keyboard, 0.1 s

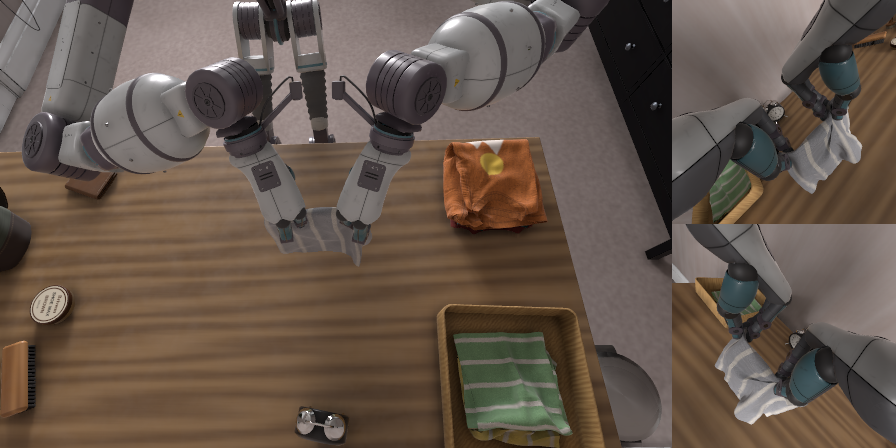R -112 613 284, 2 100 1, 35 0 -94, 0, tips 23 42 154, 30 62 155, 4 60 153. L 5 611 280, -3 100 2, 35 -1 94, 0, tips 21 -46 153, 31 -63 155, 6 -61 153. Base. Camera 1641, -5 91 41, 100 6 0

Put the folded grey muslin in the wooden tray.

B 1 7 0.0
